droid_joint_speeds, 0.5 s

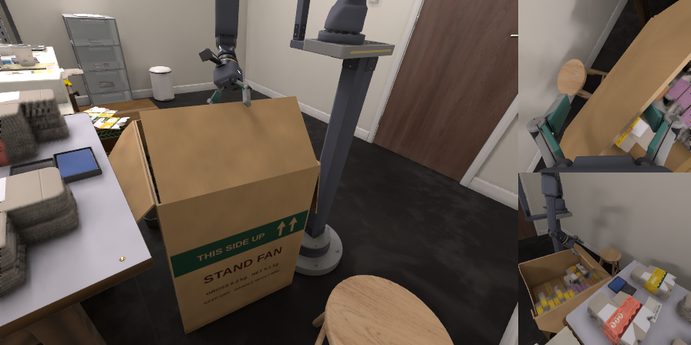R joints 30 61 -8 117 82 57 39, 457 -47 819, 35 68 -65, 53 -71 -46, 96. Camera 790 509 1059, -52 -64 -56, -80 59 7

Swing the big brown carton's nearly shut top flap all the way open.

[-0.39, -0.31, 0.31, 0.34, 0.62, -0.26, 0.02, 0.00]
